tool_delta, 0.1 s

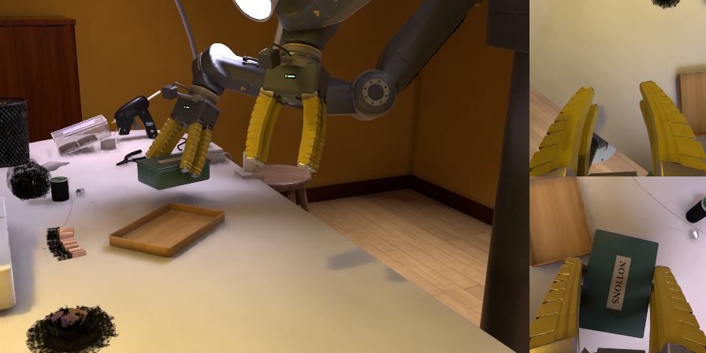R -196 349 1226, -39 83 -40, -72 0 69, 94. L 27 243 884, -17 90 -39, -91 0 41, 64. Camera 425, 0 29 96, 100 -1 0

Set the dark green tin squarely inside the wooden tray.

R536459512510500485491 L500500500500500500499
